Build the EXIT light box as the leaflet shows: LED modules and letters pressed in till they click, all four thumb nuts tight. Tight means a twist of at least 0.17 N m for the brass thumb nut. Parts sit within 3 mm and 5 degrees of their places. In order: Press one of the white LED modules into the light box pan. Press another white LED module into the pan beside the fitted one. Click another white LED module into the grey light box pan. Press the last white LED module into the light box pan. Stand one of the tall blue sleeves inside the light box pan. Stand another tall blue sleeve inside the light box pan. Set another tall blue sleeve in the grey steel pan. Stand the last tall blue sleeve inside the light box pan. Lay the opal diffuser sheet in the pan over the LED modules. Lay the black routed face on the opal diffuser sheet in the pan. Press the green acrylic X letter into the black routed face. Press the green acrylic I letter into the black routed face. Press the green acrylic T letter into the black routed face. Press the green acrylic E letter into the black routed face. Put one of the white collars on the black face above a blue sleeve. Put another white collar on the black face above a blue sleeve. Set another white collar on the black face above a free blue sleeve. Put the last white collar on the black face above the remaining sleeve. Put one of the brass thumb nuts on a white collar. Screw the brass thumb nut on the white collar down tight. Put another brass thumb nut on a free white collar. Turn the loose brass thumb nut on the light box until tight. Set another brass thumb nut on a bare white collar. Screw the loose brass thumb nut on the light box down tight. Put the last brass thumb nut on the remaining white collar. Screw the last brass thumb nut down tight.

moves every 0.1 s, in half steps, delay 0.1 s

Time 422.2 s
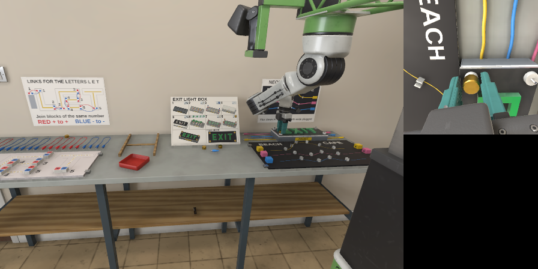C522 R629623573500600500472500596031e572563513

hold
hold
hold
hold
R500500500500548500500
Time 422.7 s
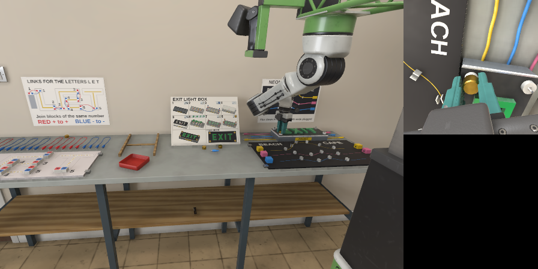C522 R629623573500600500456500590024e572564513

R500500500500594500500e490480510
R500500500500612500500
R501500498500612500500
R501500498500612500500e491478509
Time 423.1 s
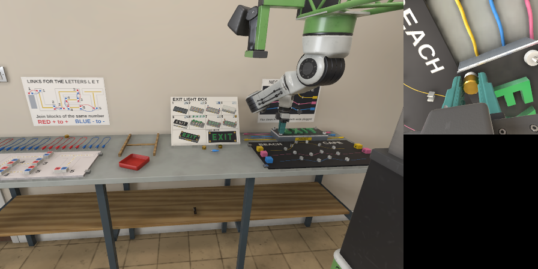C522 R629623573500600500520500598024e571561514

R501500498500614500500
R500500497500614500500
R500500497500614500500e493478510
R500500497500614500500
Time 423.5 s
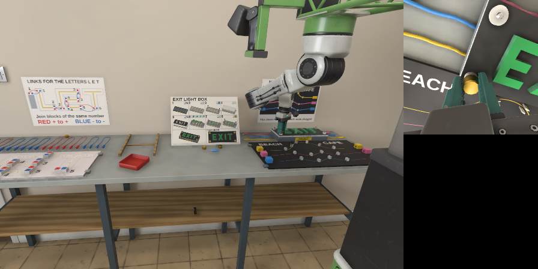C522 R629623574500600500580500560024e569557516

R500500497500612500500
R500500497500612500500e495482506
R500500497500614500500
R500500497500614500500
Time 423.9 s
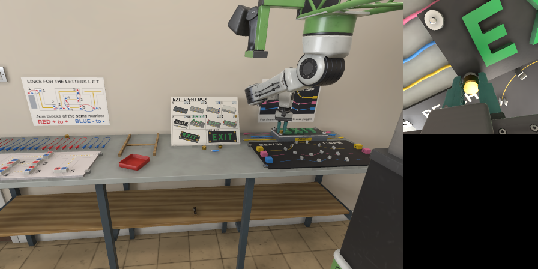C522 R629623574501600500596499471024e568553518

R500500497500614500500e498484506
R498500496500614500500
R498500496500612500500
R497500498500612503500e500484507
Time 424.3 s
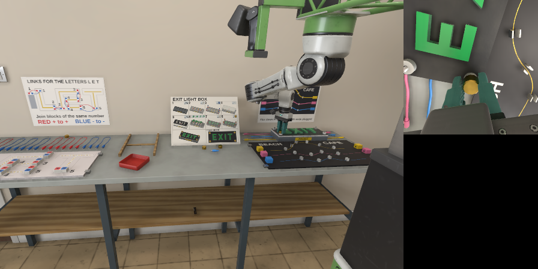C522 R629623573501600500542500409024e568550519

R497500498500614503500
R497500498499614502500
R498500499500614500500e501486506
R498500499500612500500
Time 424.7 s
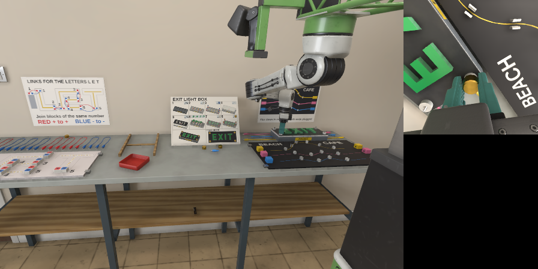C522 R629623573500600500460500408024e568547520

R498500499500612500500
R498500499502614501500e499488504
R498500499502614501500
R498500499500614500500e499486504
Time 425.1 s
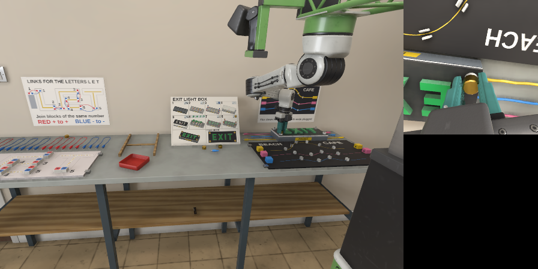C522 R629623573500600500405500468024e568544521

R498500499500608500510
R498500499500582500507
R498500499500544500500
R498500499500478500500
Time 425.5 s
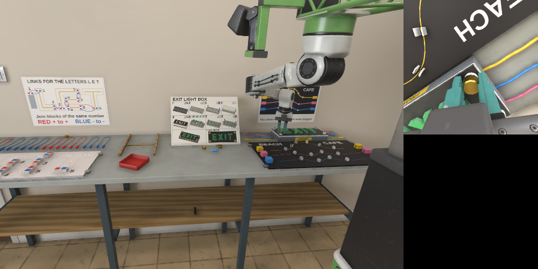C522 R629623573500600500406500534029e568542522

R500500500500420500500e502500501
R500500500500392500500
R502498501500386500500
R500500500500386500500
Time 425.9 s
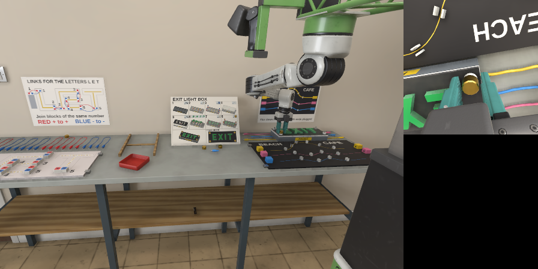C522 R628623573500600500402500478031e568543521

R500500500500388500500e501508498
R501500498500388500500
R501498498500386500500
R501498498500386500500e501512496
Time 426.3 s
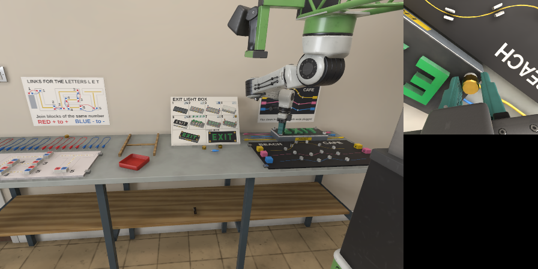C522 R629623573500600500451500413031e568546521

R500498500500388500500
R500500500500388500500
R500500500499386502500e504514495
R500498500500386500500
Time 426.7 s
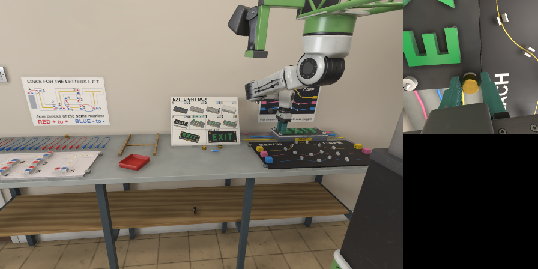C522 R629623573500600500532500405031e568549519

R500500500500388500500e501510496
R500500500500388500500
R500498500500386500500
R501500498500386500500e502516494
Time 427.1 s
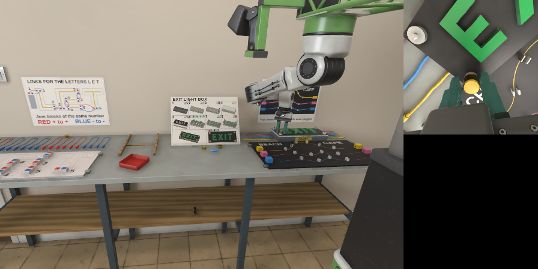C522 R629623573500600500592500460031e568552518

R500500500500388500500
R500500500500388500500
R500500500500386500500e503516492
R500498500500386500500
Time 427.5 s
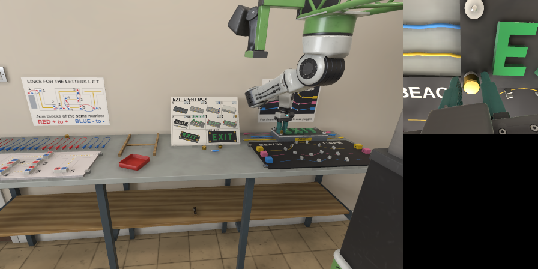C522 R629623573500600500591500541031e569556517

R501498498500388500500
R500500500500388500500e506518492
R500500500500386500500
R500500500500386500500
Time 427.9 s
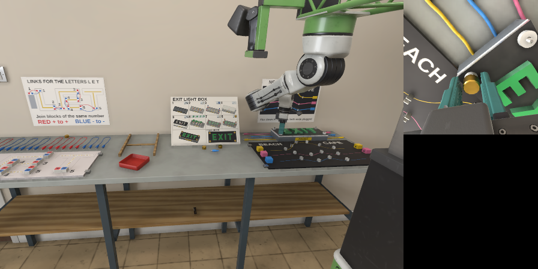C522 R629623573500600500540500592031e570559515

R501500498500392500488e507518490
R500498500502418501500
R500498500502448501500
R501500498500476500500
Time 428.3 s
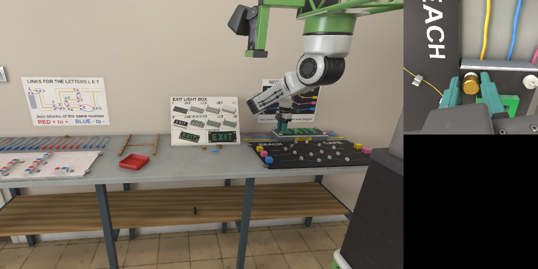C522 R629623573500600500463500593026e572563513

hold
hold
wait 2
R500500500500546500500
R500500500500592500500e490482510
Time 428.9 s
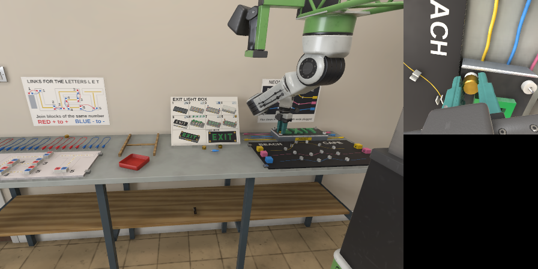C522 R629623573500600500457500590024e572564513

R500500500500612500500
R501500498500614500500
R501500498500614500500e493476510
R501500498500612500500
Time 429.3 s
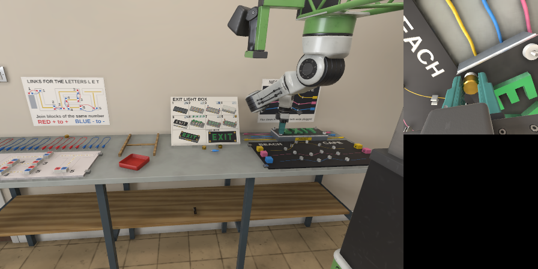C522 R629623573500600500530499595024e570560515

R500500497500612500500
R500500497500614500500e494480508
R500500497500614500500
R500500497500612500500
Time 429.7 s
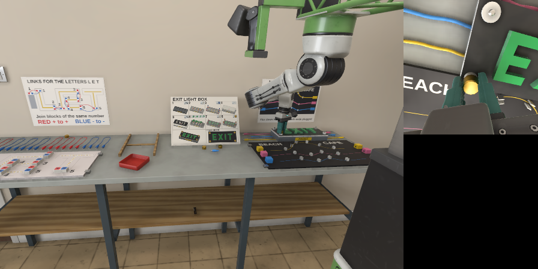C522 R629623574501600500586499551024e569556517

R500500497500612500500e496480509
R500500497499614502500
R500500497499614502500
R500500497500614500500
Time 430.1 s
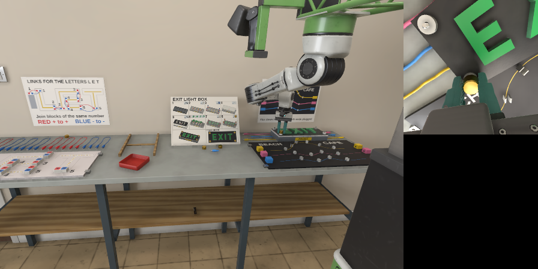C522 R629623574501600500592499461024e568552518

R500500497500614500500e498484506
R500500497500614500500
R497500498500612500500
R497502498502612501500e498484506
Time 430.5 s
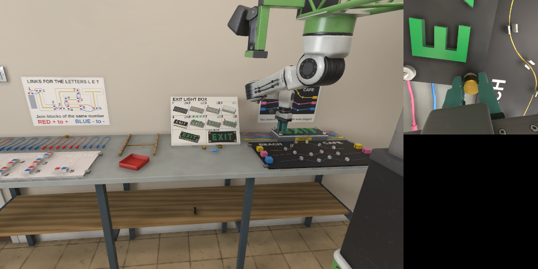C522 R629623573501600500542499409024e568549519

R497502498502614501500
R498502499500614503500
R498500499499614502500e502490504
R498502499500614500500
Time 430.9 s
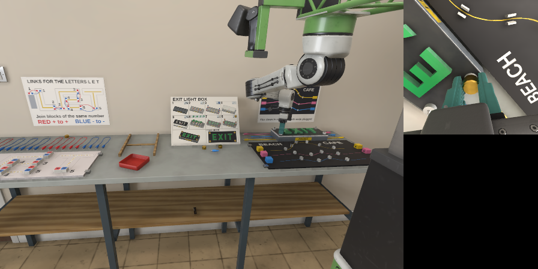C522 R629623573500600500451500413024e568546520

R498502499500612500500e499486504
R498502499500612500500
R498502499500614500500
R498502499500608500510e500492503
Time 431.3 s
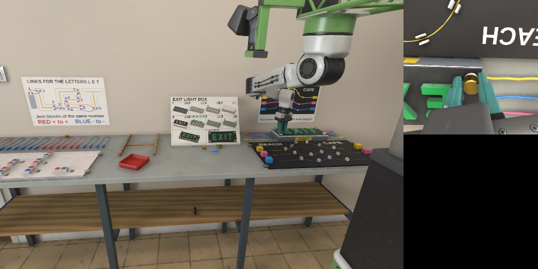C522 R629623573500600500403500478024e568544521

R498502499500582500507
R498502499500544500500
R498500499500478500500
R500498500500420500500e500504500
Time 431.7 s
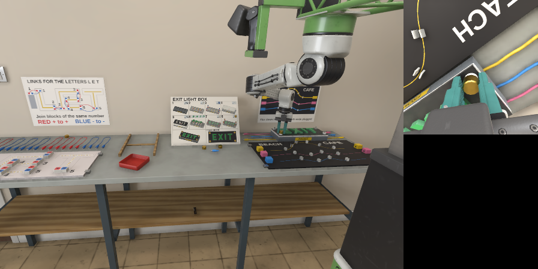C522 R629623573500600500407500536030e568542522

R500498500500392500500
R500500500500386500500
R500500500500386500500e501506498
R502498501500388500500
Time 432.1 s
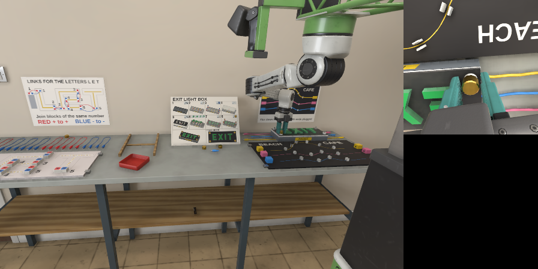C522 R628624573500600500405500468031e568544521

R502498501500388500500
R500500500499386502500
R500500497499386502500e502510497
R501500498502388501500
